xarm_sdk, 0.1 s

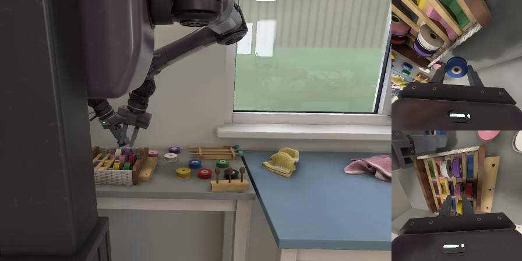R 454 15 111, 0 31 -95, -2 -95 -31, 24. L 601 68 68, 14 -45 -88, 76 62 -19, 50. Camera -468 -228 411, 96 0 -27, 0 -100 1
right.set_servo_cartesian([454.2, 14.9, 110.7, -161.7, 0.0, -0.9])
right.set_gripper_position(189)
left.set_servo_cartesian([601.4, 68.3, 67.6, -167.7, 25.2, 134.6])
left.set_gripper_position(390)

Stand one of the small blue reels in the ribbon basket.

right.set_servo_cartesian([487.4, 23.2, 117.7, -153.7, 0.2, -0.9])
left.set_servo_cartesian([591.5, 72.4, 78.3, -162.4, 31.5, 133.8])
left.set_gripper_position(315)
